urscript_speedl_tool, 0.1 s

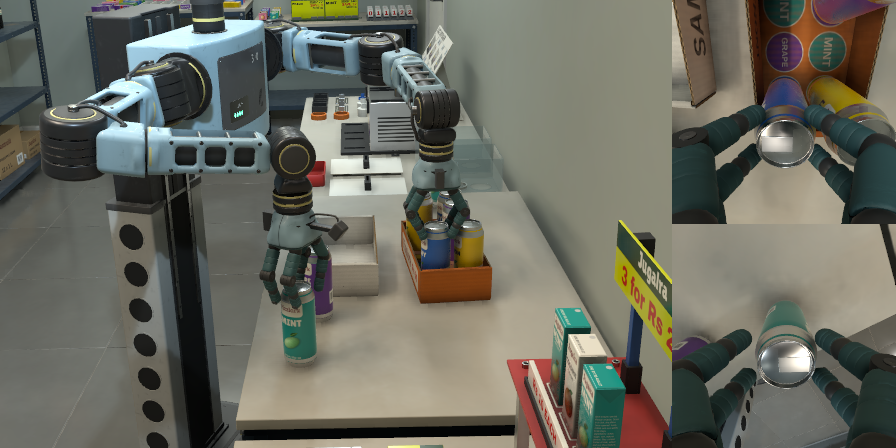R -77 571 1192, 0 100 0, -51 0 -86, 48, tips 18 -33 131, 19 32 131, -19 32 131, -19 -32 131. L 163 569 1424, 0 100 0, 100 0 5, 29, tips 19 23 130, 19 -22 130, -19 -25 131, -19 27 131. Base. Camera 699, -1 36 93, 100 3 0

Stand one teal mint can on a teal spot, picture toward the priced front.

speedl(in_tool([0.000, 0.000, 0.000, 0.00, 0.00, 0.00]), a=5) # right
rq_move(180) # right
set_thumb([0.000, 0.122, 0.000]) # right
set_index([0.000, -0.114, 0.000]) # right
set_middle([0.000, -0.114, 0.000]) # right
set_ring([0.000, 0.112, 0.000]) # right
speedl(in_tool([0.000, 0.000, 0.000, 0.00, 0.00, 0.00]), a=5) # left
rq_move(223) # left
set_thumb([-0.001, 0.054, 0.015]) # left
set_index([0.000, -0.096, 0.049]) # left
set_middle([0.000, -0.118, 0.059]) # left
set_ring([0.000, 0.122, 0.060]) # left
set_base([0.000, 0.000, 0.00])
